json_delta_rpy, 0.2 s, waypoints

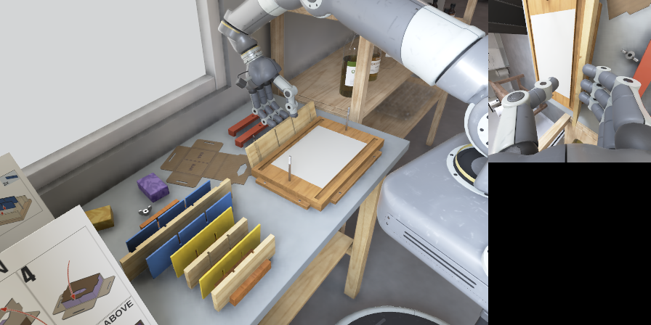R 622 -8 103, -58 -15 -80, 77 21 -60, 41, tips 0 -33 175, 30 31 179, 0 31 178, -30 31 178. Camera -114 569 675, 67 -39 -62, -55 -84 -6

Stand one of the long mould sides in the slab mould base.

{"arm": {"position": {"x": -1.2, "y": -0.1, "z": -3.3}, "rotation": {"roll": 0.3, "pitch": -1.7, "yaw": 0.0}, "thumb": {"thumb_x": 0.0, "thumb_y": -0.5, "thumb_z": 0.1}, "index": {"index_x": 0.0, "index_y": -0.2, "index_z": 0.1}, "middle": {"middle_x": 0.0, "middle_y": -0.2, "middle_z": 0.1}, "ring": {"ring_x": 0.0, "ring_y": -0.1, "ring_z": 0.1}}}
